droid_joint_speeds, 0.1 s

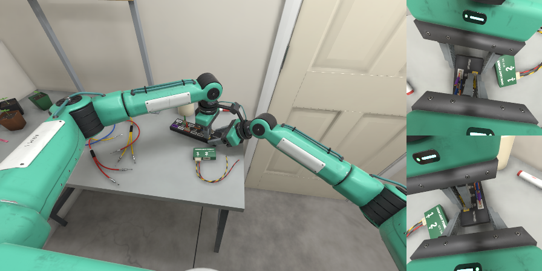R joints 55 28 -64 94 75 -48 -19, 639 38 21, 26 75 -61, 95 -32 0, 64. L joints 80 23 -84 86 80 -92 -46, 631 69 38, 1 1 -100, -95 31 0, 6. Torso joints 538. Camera 131 12 532, 70 10 -71, 15 -99 0

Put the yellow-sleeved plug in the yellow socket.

[0.00, 0.00, 0.00, 0.00, 0.00, 0.00, 0.00, 0.51, 0.00, 0.00, 0.00, 0.00, 0.00, 0.00, 0.00, 1.00, 0.000]
